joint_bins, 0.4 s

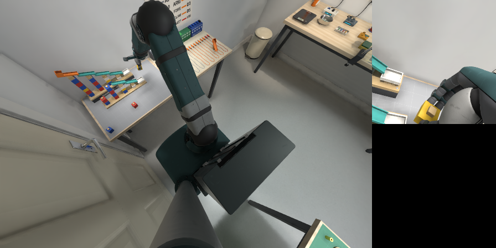R joints 5 40 96 5 18, 702 -31 943, 6 18 -98, 95 -32 0, 25, tips 15 28 124, 21 68 125, 4 69 125. Torso joints 657. Base. Camera -16 138 1583, 28 -23 -93, -62 -78 0

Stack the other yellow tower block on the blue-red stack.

96 122 124 139 133 27 128 128 128 128 128 128 128 128 128 128 128 128 128
